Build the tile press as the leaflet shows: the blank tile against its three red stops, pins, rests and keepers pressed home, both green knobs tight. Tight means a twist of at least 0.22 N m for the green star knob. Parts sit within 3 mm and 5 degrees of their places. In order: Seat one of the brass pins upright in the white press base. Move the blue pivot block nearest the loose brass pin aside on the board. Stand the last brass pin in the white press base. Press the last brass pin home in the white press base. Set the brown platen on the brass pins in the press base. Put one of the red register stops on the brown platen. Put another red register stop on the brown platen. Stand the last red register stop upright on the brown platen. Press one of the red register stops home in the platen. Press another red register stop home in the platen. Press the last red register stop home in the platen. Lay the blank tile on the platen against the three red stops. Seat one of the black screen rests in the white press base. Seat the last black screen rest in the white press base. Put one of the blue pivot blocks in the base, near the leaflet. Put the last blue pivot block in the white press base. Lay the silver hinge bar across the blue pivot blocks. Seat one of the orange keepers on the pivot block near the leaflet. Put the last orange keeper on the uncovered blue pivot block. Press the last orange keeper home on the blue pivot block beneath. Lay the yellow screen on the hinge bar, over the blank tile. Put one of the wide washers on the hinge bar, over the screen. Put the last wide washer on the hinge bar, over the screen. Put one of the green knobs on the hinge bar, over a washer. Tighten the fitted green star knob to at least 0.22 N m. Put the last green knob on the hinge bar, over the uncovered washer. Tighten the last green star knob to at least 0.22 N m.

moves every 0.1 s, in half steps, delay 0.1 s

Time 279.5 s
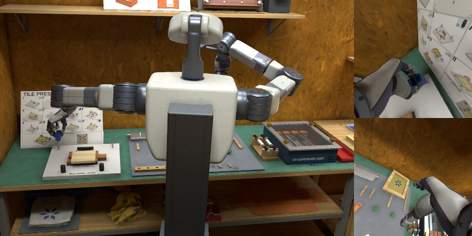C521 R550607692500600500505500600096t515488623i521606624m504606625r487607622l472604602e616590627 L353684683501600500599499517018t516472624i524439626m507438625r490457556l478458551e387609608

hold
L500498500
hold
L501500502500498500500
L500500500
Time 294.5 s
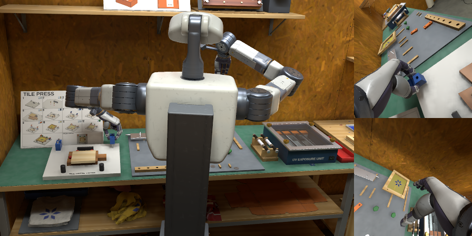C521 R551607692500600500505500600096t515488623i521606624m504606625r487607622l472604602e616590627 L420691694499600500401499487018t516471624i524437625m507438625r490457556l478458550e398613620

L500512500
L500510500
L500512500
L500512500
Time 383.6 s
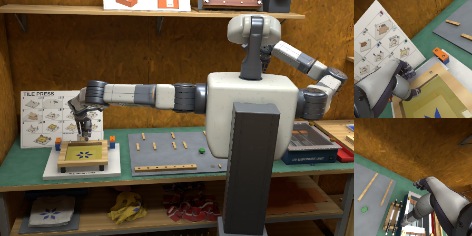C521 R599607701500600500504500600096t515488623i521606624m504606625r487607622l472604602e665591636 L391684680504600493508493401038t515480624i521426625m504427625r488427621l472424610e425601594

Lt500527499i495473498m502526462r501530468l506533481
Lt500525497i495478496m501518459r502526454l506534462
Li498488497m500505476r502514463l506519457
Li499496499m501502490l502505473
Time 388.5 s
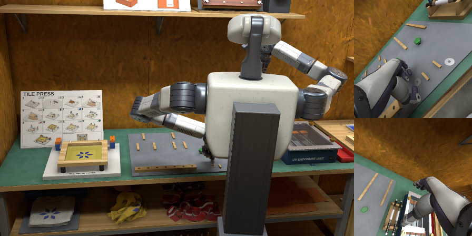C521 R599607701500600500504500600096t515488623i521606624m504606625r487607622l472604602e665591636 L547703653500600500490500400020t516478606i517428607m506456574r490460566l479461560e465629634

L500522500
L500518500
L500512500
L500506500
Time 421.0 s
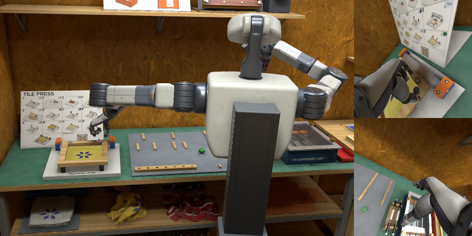C521 R599607701500600500504500600096t515488623i521606624m504606625r487607622l472604602e665590636 L407684681500600500599500483031t518483616i517419620m506456588r490460566l479461560e428604599

Lt498524504i506484503m499443528
Lt497512499i506493499m502463508
Lt499505499i503498500m501481500
hold
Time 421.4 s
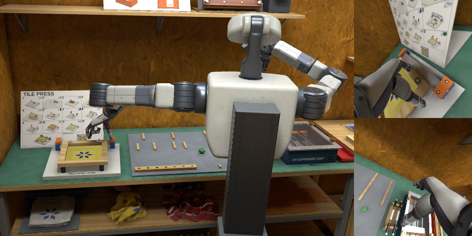C521 R599607701500600500504500600096t515488623i521606624m504606625r487607622l472604602e665590636 L407684681500600500599500483096t516510623i523398625m505399625r490460566l479461560e428604600

Lm501496500
hold
L503498501500502500500t500495501i500507501m500507500
L525490500500508500500t500487501i500515501m500512500
L551482502500514500500t500484501i500514501m500512500
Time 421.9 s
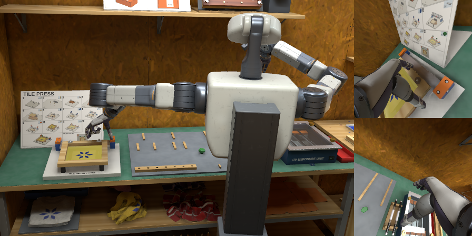C521 R599607701500600500504500600096t515488623i521606624m504606625r487607622l472604602e665590636 L407684681500600500599500483096t515511623i523396625m506395625r490460566l479461560e428604599

L586480504500520500500t500487500i500511500m500512500
L608482507500524500500t500487500i500511500m500512500
L624486507499528498500t500487500i500511500m500512500
L625490506499530498500t500494500i500505500m500511500e506500515
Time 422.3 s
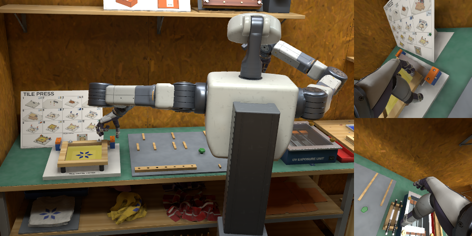C521 R599607701500600500504500600096t515488623i521606624m504606625r487607622l472604602e665590636 L421681682500600500596500471066t515494624i523414626m506412625r490460566l479461560e427603598

L625496506500530500500t500496500i500505500m500505500e510498527
L624498507500528500500t500501500i500501500m500499500e514506531
L624500507500528500500t500496500i500503500m500501500l500500499e516510535
L625500506499528498500t500497500m500502500l500499500
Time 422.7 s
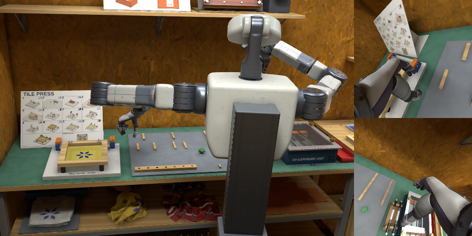C521 R599607701500600500504500600096t515488623i521606624m504606625r487607622l472604602e665591636 L445679683500600500588500453050t515486624i523421626m506420625r490460566l479461560e429604602

L626504508500530500500t500496500i500502500
L626504508500530500500t499500500m501500500
L624508507500528500500m500501500e535518554
L624506507499528498500e542518557
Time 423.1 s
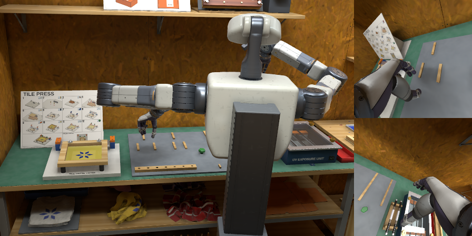C521 R599607701500600500504500600096t515488623i521606624m504606625r487607622l472604602e665591636 L470680684500600500577500437045t515483624i523423626m506422625r490460566l478460560e434607611

L625508506499528498500l500501500e547520559
L626512508500530500500e551522559
L626516508502530499500e560522561
L625516506502530499500e562522558
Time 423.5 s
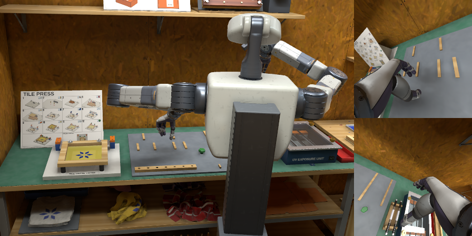C521 R599607701500600500504500600096t515488623i521606624m504606625r487607622l472604602e665590636 L494682686500600500564500423046t515484624i523423626m506423625r490460566l478461560e442611622

L624518507500528500500e566524556
L621522506500528500500e571524553
L619530507500528500500
L611534505499526498500
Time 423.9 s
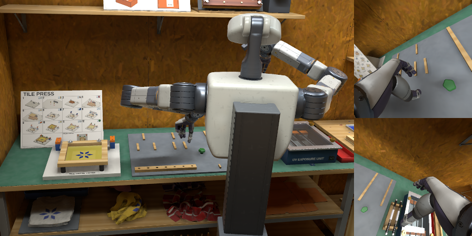C521 R599607701500600500504500600096t515488623i521606624m504606625r487607622l472604602e665591636 L518685687500600500548500412046t515484624i523423626m506423625r490460566l478461560e456615634

L586536504499522498500
L558532503502516499500
L530522502
hold
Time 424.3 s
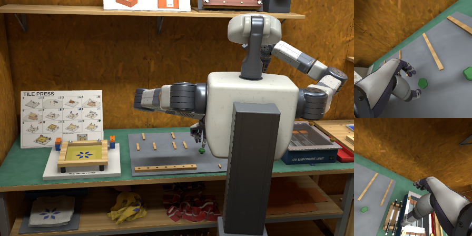C521 R600607701500600500504500600096t515488623i521606624m504606625r487607622l472604602e665590636 L536692688500600500534500406046t515484624i523423626m506423625r490460566l478461560e467621639

hold
hold
hold
L496510502498510501500
L494522501498518501500e488496495
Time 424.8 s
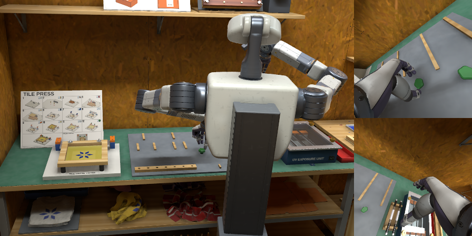C521 R599607701500600500504500600096t515488623i521606624m504606625r487607622l472604602e665591636 L537693688500600501533500406046t515484624i523423626m506423625r490460566l478461560e469622640

L494528501498516501500e491498496
L497524499
L500522500
L500522500
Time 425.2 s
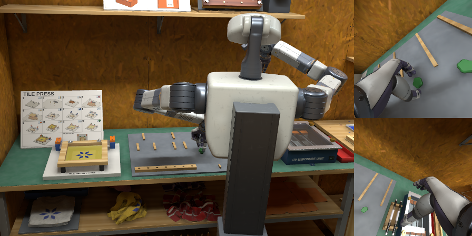C521 R599607701500600500504500600096t515488623i521606624m504606625r487607622l472604602e665590636 L536697688500600500525500403046t515484624i523423626m506423625r490460566l478461560e467622639

L500514500
hold
hold
Lt500495500i500505500m500505500
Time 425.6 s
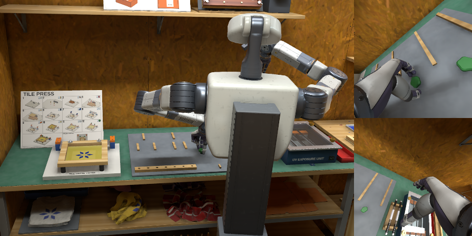C521 R599607701500600500504500600096t515488623i521606624m504606625r487607622l472604602e665590636 L536700688500600500525500403046t515484624i523423626m506423625r490460566l478461560e468623639

hold
Lt500495500i500506500m500505500
Lt500496500i500506500m500505500
Lt500496500i500506500m500505500
